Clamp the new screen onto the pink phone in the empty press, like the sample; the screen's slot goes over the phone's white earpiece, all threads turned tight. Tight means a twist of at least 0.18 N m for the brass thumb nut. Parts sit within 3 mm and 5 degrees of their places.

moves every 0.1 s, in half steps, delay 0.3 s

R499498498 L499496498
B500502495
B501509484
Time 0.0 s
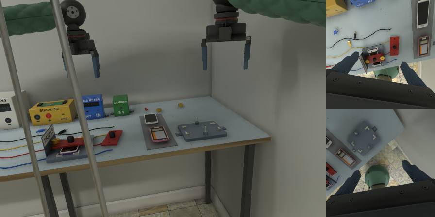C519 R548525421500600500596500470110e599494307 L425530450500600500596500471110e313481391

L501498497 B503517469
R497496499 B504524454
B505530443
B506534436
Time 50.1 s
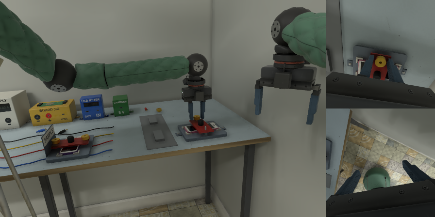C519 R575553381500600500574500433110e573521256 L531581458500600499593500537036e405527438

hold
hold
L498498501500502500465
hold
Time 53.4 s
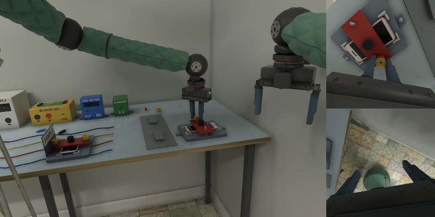C519 R575553381500600500574500433110e573521256 L531581458500600500433500574026e409488464

hold
hold
L497496499500500500510
hold
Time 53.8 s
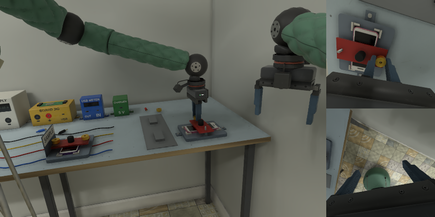C519 R575553381500600500574500433110e574522256 L531581458500600500481500598026e410484465

hold
hold
L498498501500496500500
L498498501500462500500
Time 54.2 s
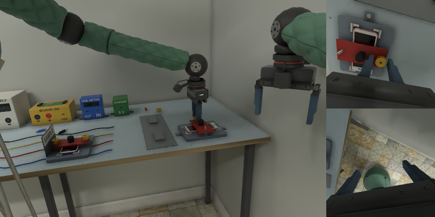C519 R575553381500600500574500433110e574522256 L530581458500600500481500598036e410484465

L498498501500418500500
L496498499500398500500
L497498499500394500500e506528485
L497496499500392500500
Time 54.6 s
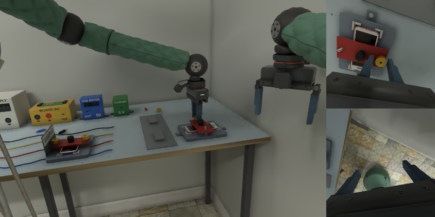C519 R575553381500600500574500433110e574522256 L531581458500600500461500592036e410487465

L497496499500390500500
L498498501500392500500
L498500501500390500500e507528483
L497498499500388500500
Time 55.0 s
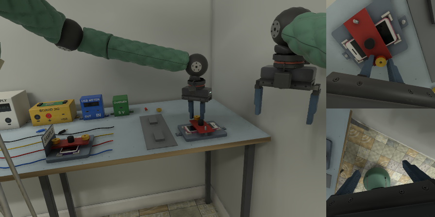C519 R575553381500600500574500433110e574521256 L531581458500600500410500544036e408491463

L497498499502390499500
L497498499502390499500
L497496499500390500500
L497496499500386500500e509532478
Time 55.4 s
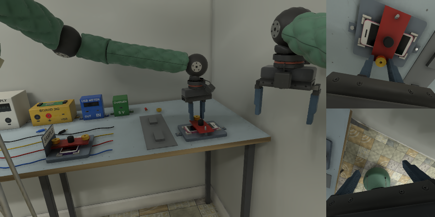C519 R575553381500600500574500433110e573521256 L530581458500600500407500463036e407497460

L498498501500386500500
L498498501500386500500
L497498499500386500500
L497498499500386500500e510536473
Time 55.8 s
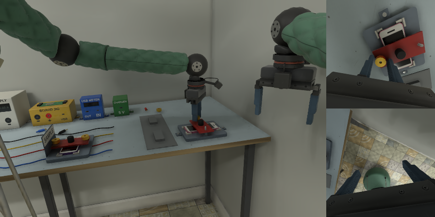C519 R575553381500600500574500433110e573521256 L530581458500600500477500403036e405506455

L497498499500386500500
L498496501502384499500
L497498499502386499500
L497498499500386500500e514536466
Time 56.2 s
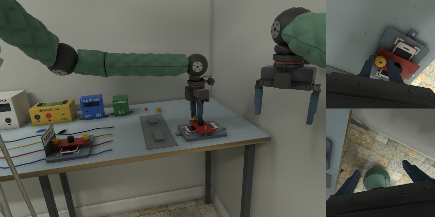C519 R575553381500600500574500433110e573521256 L531581458500600500560500420036e404514450

L497498499500386500500
L498498501500386500500
L497500499500388500500
L497498499502406499500e520530464
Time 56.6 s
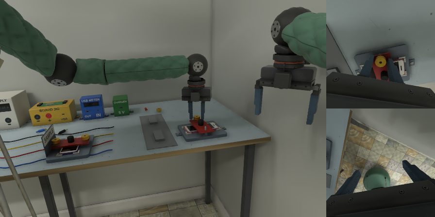C519 R575553380500600500574500433110e573521256 L531581458500600500600500495036e405523442

L497496499502450499500
L498496501
L498498501500498500500
hold
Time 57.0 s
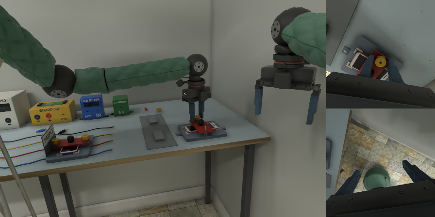C519 R575553381500600500574500433110e573521256 L530581458500600500577500564036e406530435

hold
L496496501500502500465
hold
hold
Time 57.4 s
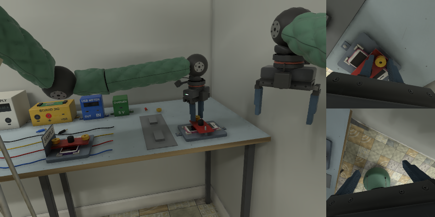C519 R575553381500600500574500433110e573521256 L531581458500600500575500566036e406530435

hold
L497496499500518500500
L497496499500562500500
L497496499500600500500
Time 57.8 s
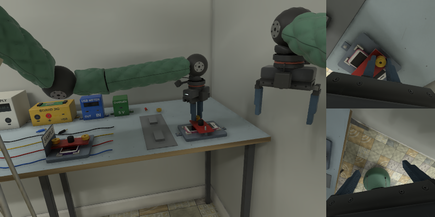C519 R575553380500600500574500433110e573521256 L530581458500600500575500566026e406530435

L497496499500612500500e508456542
L497496499500616500500
L497496499500614500500
L497496499500614500500e511456532
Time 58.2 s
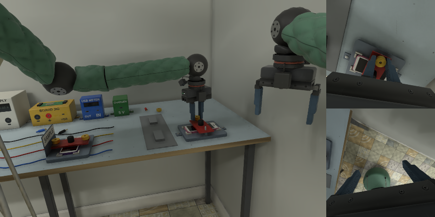C519 R575553381500600500574500433110e573521256 L530581458500600500598500518026e405523442

L497496499500616500500
L497496499500614500500
L497496499500614500500
L497496499500616500500e516460524
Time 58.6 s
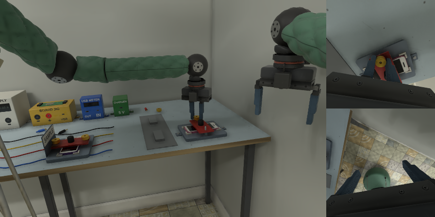C519 R575553381500600500574500433110e573521256 L531581458500600500584500445026e404516448

L497496499500616500500
L497496499500614500500
L497496499500612500500
L497496499500612500500
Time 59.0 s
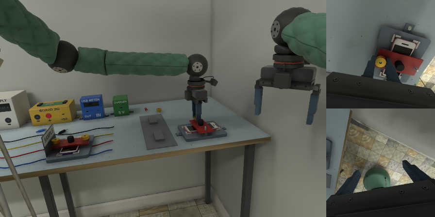C519 R575553381500600500574500433110e573521256 L531581458500600500500500400026e405505455

L497496499500610500500e522468514
L498496501500610500500
L498496501500608500500
L498496501500608500500
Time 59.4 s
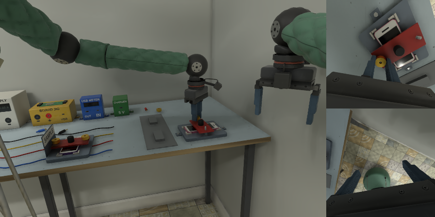C519 R575553381500600500574500433110e573521256 L531581458500600500424500435026e406498459

L498496501500608500500
L498496501500610500500e523474507
L498496501500610500500
L498496501500608500500
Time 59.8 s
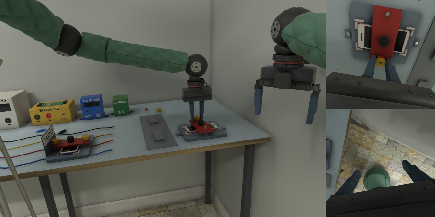C519 R575553381500600500574500433110e573521256 L531581458500600500401500511026e408493462

L498496501500608500500
L498496501500608500500e523478505
L498496501500572500500
L498496501500528500500
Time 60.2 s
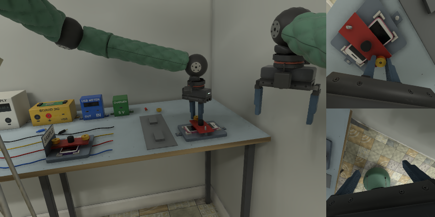C519 R575553381500600500574500433110e573521256 L530581458500600500442500581026e409487464

hold
hold
L498496501500498500510
hold
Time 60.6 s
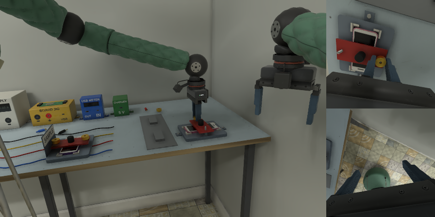C519 R575553381500600500574500433110e574522256 L530581458500600500481500598026e410484465

hold
hold
L497498499500482500500
L497498499500438500500
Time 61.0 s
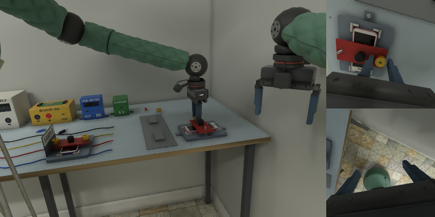C519 R575553381500600500574500433110e574522256 L531581458500600500481500598036e410484465

L497498499500402500500
L496498499500390500500e506528485
L497496499502388499500
L497498499502390499500
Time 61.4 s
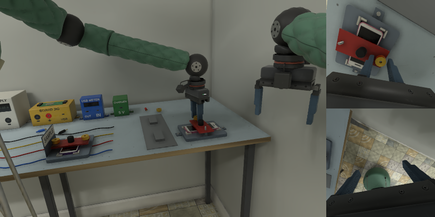C519 R575553381500600500574500433110e574522256 L531581458500600500443500582036e409487464

L497500499500388500500
L498498501500390500500e507530483
L497496499500386500500
L497496499500386500500
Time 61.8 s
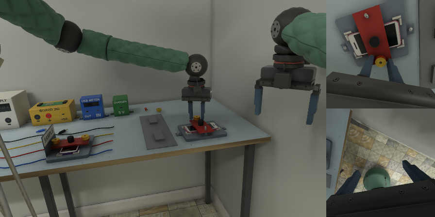C519 R575553381500600500574500433110e573521256 L531581458500600500402500521036e408491463

L497498499500386500500
L497498499500388500500e508530480
L497498499500388500500
L498498501500388500500
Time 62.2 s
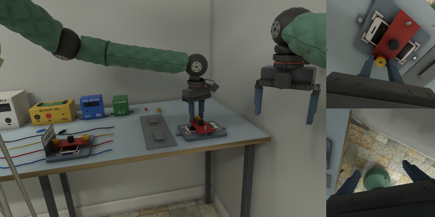C519 R575553381500600500574500433110e573521256 L530581458500600500427500431036e406500458

L497498499500388500500
L497498499502390499500e511534475
L497498499500390500500
L498496501500388500500
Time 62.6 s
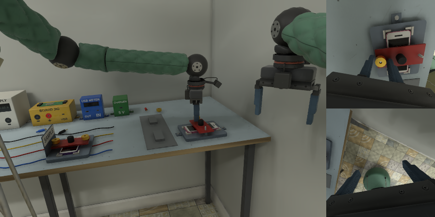C519 R575553381500600500574500433110e573521256 L531581458500600500494500400036e405505456

L497498499500386500500
L497498499500388500500e513536470
L497498499500386500500
L498496501502388499500
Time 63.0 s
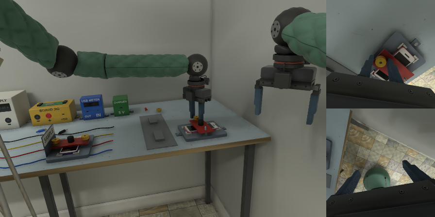C519 R575553381500600500574500433110e573521256 L531581458500600500578500437036e404515448

L497498499500406500500
L498498501500448500500
hold
hold
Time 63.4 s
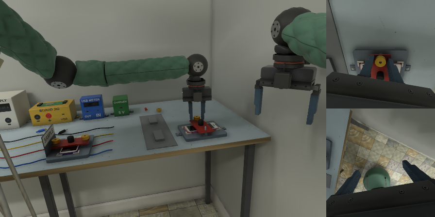C519 R575553381500600500574500433110e573521256 L531581458500600500600500506036e404522443

L496498499500502500465
hold
hold
hold
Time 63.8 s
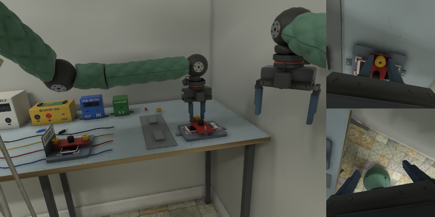C519 R575553381500600500574500433110e573521256 L531581458500600500598500519036e405524441

L497496499500502500500
L497496499500536500500e511480515
L497496499500582500500
L497496499500606500500
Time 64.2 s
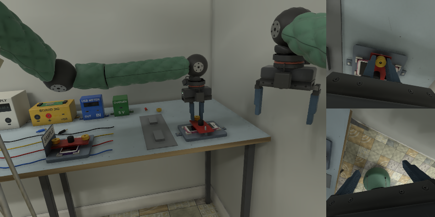C519 R575553381500600500574500433110e573521256 L530581458500600500598500519026e405524441

L497496499500610500500
L497496499500610500500e512458530
L497496499500612500500
L497496499500608500500
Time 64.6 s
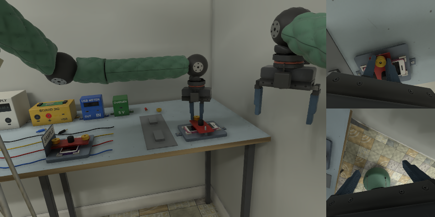C519 R575553381500600500574500433110e573521256 L531581458500600500587500451026e404517447

L497496499500610500500
L497496499500608500500e517464520
L497496499500610500500
L497496499500608500500
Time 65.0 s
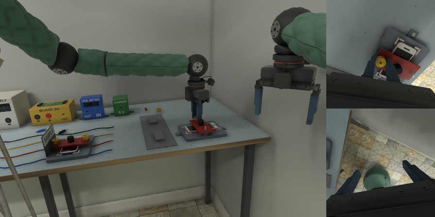C519 R575553381500600500574500433110e573521256 L531581458500600500521500402026e405509453

L497496499500608500500
L497496499500608500500e520470515
L498496501500608500500
L498496501500608500500
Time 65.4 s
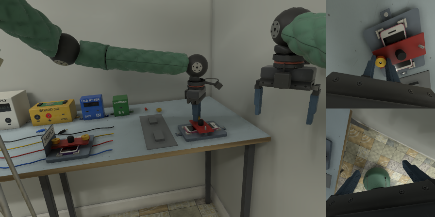C519 R575553381500600500574500433110e573521256 L531581458500600500441500419026e406501458

L498496501500610500500
L498496501500610500500e522472508
L498496501500610500500
L498496501500610500500
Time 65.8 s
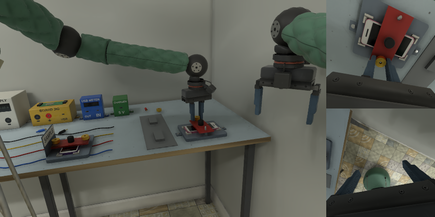C519 R575553381500600500574500433110e574522256 L531581458500600500401500489026e407495461

L498496501500608500500
L498496501500610500500e523478505
L497496499500608500500
L497496499500574500500
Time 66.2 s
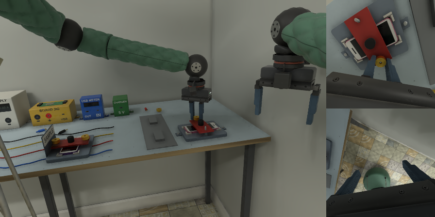C519 R575553381500600500574500433110e573521256 L531581458500600500424500565026e409489464

L497496499500530500500
hold
hold
hold
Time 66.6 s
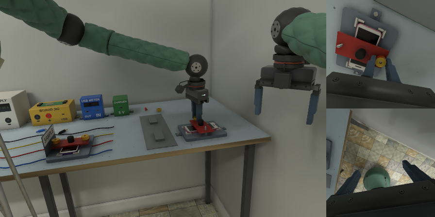C519 R575553381500600500574500433110e573521256 L531582458500600500468500595026e410485465

hold
hold
L496494499
hold
hold
L497494499500502500514
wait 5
L496498499
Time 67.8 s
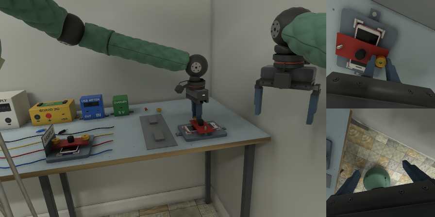C519 R575553381500600500574500433110e573521256 L531582458500600500468500595026e410485465

hold
L498490501
L496470501
L485454513500490500500
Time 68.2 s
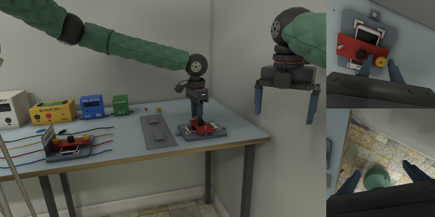C519 R575553380500600500574500433110e573521256 L530581458500600500469500595040e410485465

L464454544500466500500
L445466569500444500500e456486515
L433480584500426500500e449492513
L435492583500418500500
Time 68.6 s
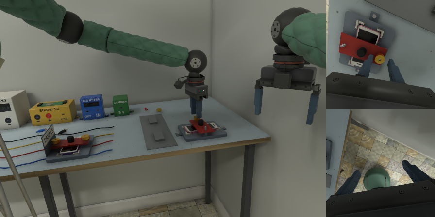C519 R575553381500600500575500433110e573521256 L529575461500600500463500593040e405482467

L436498580500416500500
L440498579500414500500
L441498575500414500500
L442496572502414499500e470504499
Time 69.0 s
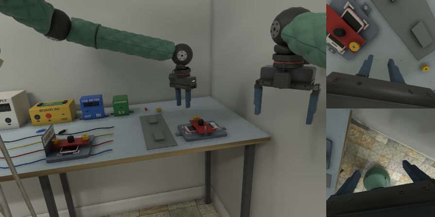C519 R575553381500600500574500433110e573521256 L517572476500600500424500565040e395480470

L437496578502412499500e473502501
L436502580500416500500e478506499
L439516577500426500500
L449524568500438500500
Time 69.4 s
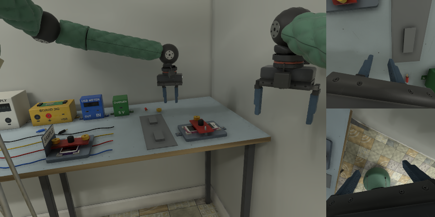C519 R575553381500600500574500433110e573521256 L504572493500600500400500504040e383481470

L468532538500460500500
L484530516501478502500
L497514503503490501500
L499500498502498499500
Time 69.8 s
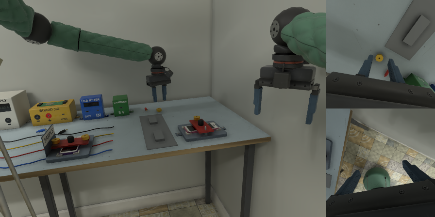C519 R575553381500600500574500433110e573521256 L490576511500600499416500446040e376483469

hold
hold
hold
hold
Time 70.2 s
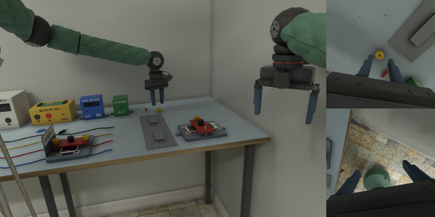C519 R575553381500600500575500433110e573521256 L489580513500600500420500441040e376484469

L504496499
hold
hold
hold
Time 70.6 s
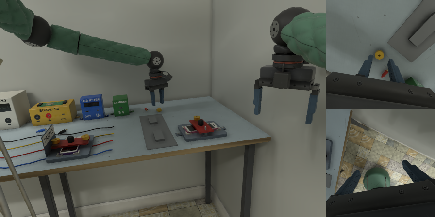C519 R575553381500600500574500433110e573521256 L489580513500600500419500441040e376484469

L501518497
L502540499
L502542499
L500528500
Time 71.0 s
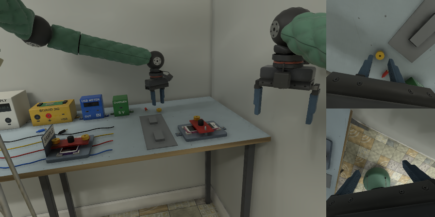C519 R575553381500600500574500433110e573521256 L490581513500600500419500441040e377485469

L499512498
hold
hold
hold
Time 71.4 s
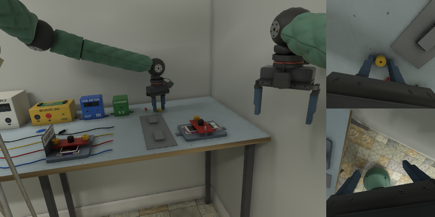C519 R575553381500600500574500433110e573521256 L490588513500600500419500441040e379488467

hold
L499498498500500500460
hold
L499496498
hold
